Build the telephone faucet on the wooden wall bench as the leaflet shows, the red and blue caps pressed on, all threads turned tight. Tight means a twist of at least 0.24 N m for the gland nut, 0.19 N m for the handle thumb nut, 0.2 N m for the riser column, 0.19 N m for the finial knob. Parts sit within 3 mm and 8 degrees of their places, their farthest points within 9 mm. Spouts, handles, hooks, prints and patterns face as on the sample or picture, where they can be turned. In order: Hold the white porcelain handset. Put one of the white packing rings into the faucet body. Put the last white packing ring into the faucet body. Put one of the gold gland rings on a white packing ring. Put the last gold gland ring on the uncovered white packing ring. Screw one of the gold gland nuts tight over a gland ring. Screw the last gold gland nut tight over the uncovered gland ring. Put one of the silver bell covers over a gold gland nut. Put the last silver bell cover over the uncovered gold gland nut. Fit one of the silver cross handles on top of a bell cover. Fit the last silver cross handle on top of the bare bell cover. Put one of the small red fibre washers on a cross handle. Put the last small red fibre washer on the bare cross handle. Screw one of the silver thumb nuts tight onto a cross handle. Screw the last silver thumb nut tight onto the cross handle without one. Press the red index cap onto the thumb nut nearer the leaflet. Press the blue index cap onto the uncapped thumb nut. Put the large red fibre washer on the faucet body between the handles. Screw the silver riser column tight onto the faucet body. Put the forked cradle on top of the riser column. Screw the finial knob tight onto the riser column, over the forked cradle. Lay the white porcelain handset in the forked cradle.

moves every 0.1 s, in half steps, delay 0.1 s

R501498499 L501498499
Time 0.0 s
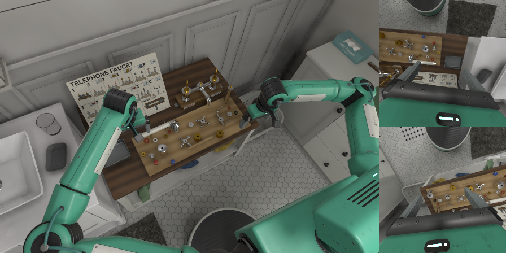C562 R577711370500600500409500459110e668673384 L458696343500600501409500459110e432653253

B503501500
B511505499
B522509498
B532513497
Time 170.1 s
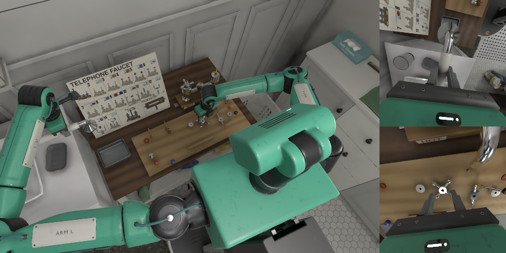C562 R532772407500600500584500554044e623694414 L396702348500600500550500413023e397660255

R500534500
R503532500
R503522500
R503512497500500500500
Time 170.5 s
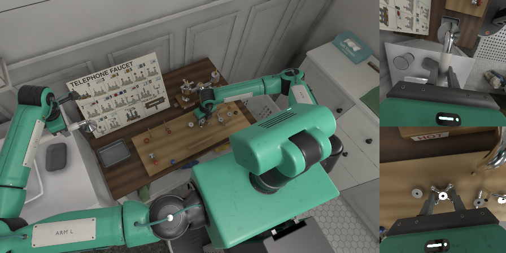C562 R532780408500600500583500556044e622697414 L396702348500600500550500413023e397660255

hold
hold
R503498500
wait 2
R503498500500500500460
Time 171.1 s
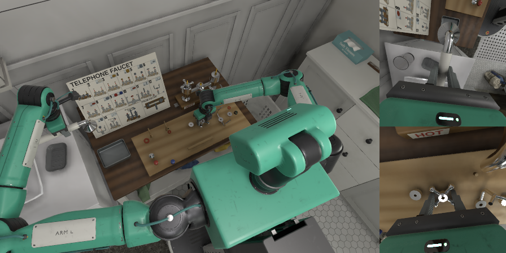C562 R532781407500600500583500556044e621698413 L396702348500600500550500413023e397660255

R501498499500500500460
R501498499500500500467
hold
R503492500
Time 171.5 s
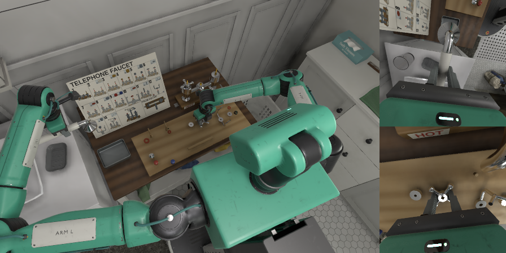C562 R532781407500600500583500556031e621698413 L396702348500600500550500413023e397660255

R503482500
R504460504
R506436511501496501500
R509422525500488500500
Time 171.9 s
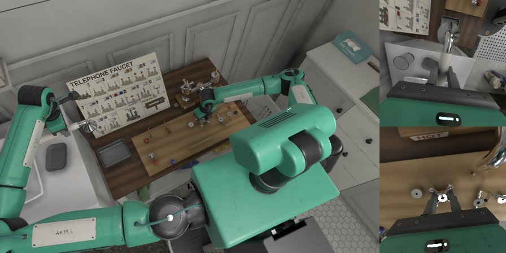C562 R532777408500600500583500556031e622696414 L396702348500600500550500413023e397660255

R516416545500480500500
R521422560500474500500
R523432573500470500500
R524442577500468500500
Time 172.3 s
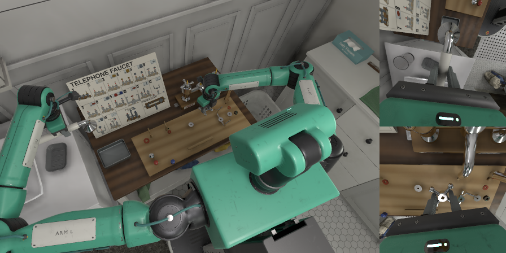C562 R535760417500600500574500567031e627686416 L396702348500600500550500413023e397660255

R526444581500468500500
R526444581500468500500
R526444581500468500500e504462504
R525444583500470500500
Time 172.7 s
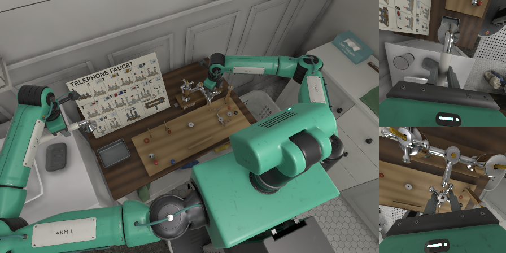C562 R540747435500600500556500583031e631678416 L396702348500600500550500413023e397660255

R525444583501470501500
R526446578501470501500
R526448575500474500500
R520454564501482499500
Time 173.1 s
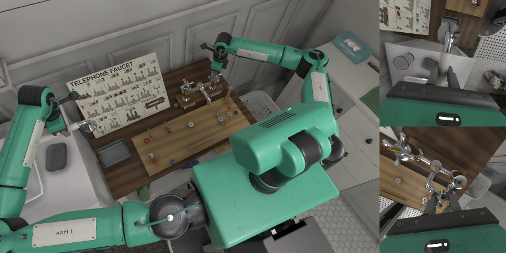C562 R545734456500600500533500595031e631670417 L396702348500600500550500413023e397660255

R514468543503490500500
R511482524
R506492508500500500500
hold
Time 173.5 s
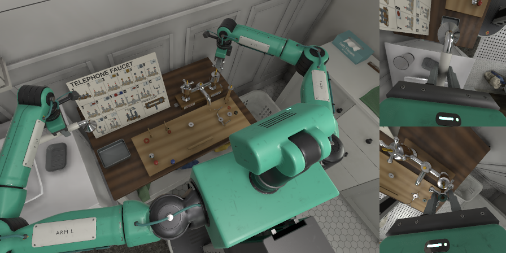C562 R548728465500600500526500597031e630668417 L396702348500600500550500413023e397660255

hold
hold
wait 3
R501504499
R503512500
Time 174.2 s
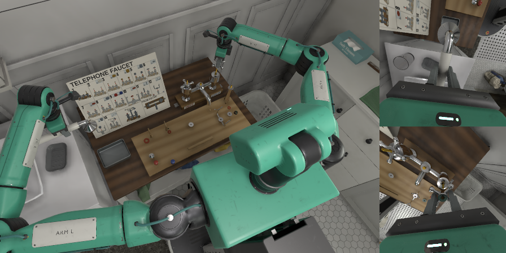C562 R548729465501600500526500596031e629668418 L396702348500600500550500413023e397660255

R501522501
R501530501500500503500
R500534500
R501538499
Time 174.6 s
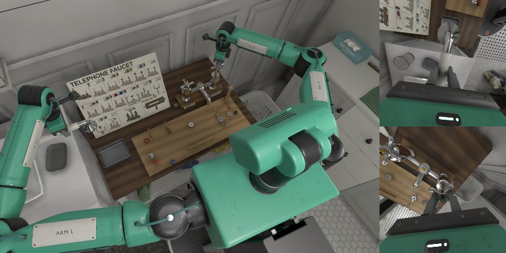C562 R547734465500600500527500596031e629670418 L396702348500600500550500413023e397660255

R503538497
R504536498
R504534498
R504530498
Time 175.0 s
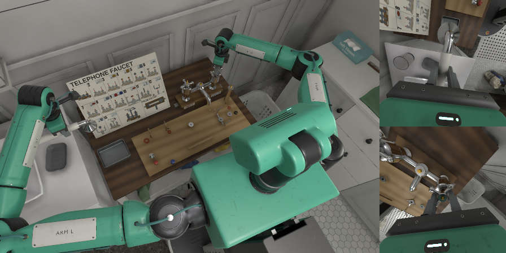C562 R547743465500600500526500596031e628675417 L396702348500600500550500413023e397660255

R501522499
R501512499
hold
hold
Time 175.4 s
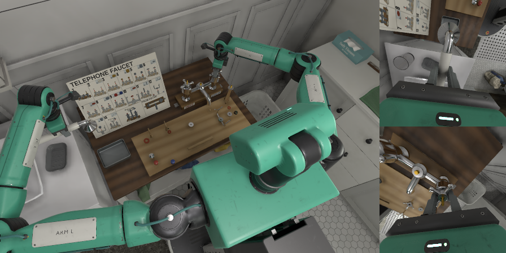C562 R547748465500600500526500596031e627677417 L396702348500600500550500413023e397660255

R504500498500500500513
hold
hold
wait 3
R503484497
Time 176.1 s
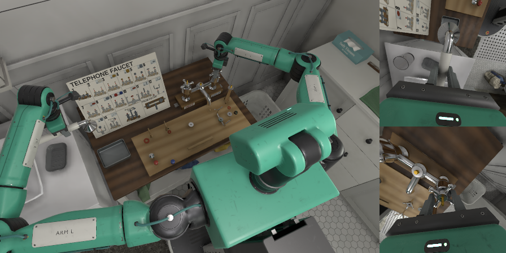C562 R547748465500600500526500596044e627677417 L396702348500600500550500413023e397660255

R503466497
R504448498
R507440493500504500500
R520454475500516500500
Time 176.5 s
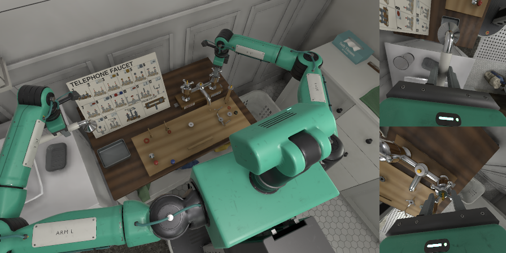C562 R547741465500600500526500596044e628674417 L396702348500600500550500413023e397660255

R535478453500530500500
R551496436500550500500
R558506426500568500500e571500479
R559524421500574500500e568506476
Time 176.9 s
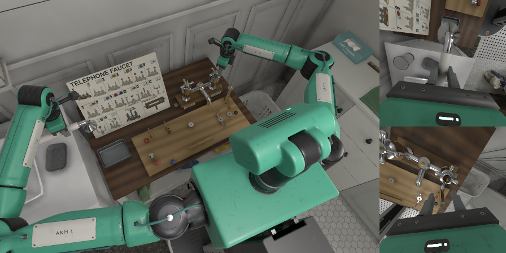C562 R554736456500600501548500587044e639672415 L396702348500600500550500413023e397660255

R556540424497574500500e561514475
R550556434497574500500e549522477
R542568446499576499500
R531582458500574500500
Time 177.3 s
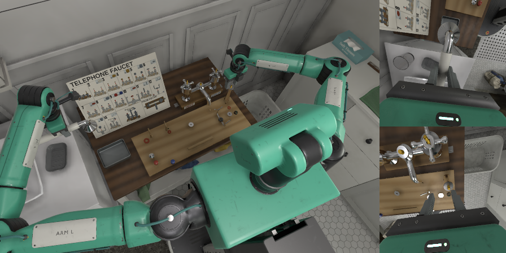C562 R567746439500600500591500541044e656676408 L396701348500600500550500413023e397660255

R521590471500568500500
R513590482500544500500
R508586488500520500500
R505566494
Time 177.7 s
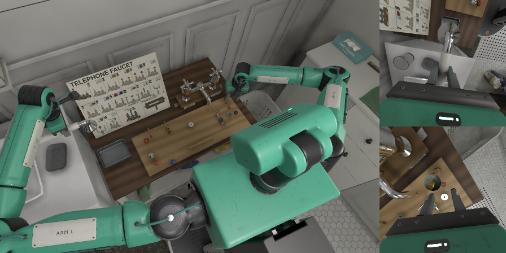C562 R571766433500600500600500501044e657685406 L396701348500600500550500413023e397660255

R503540497
R501516499e494502503
hold
hold
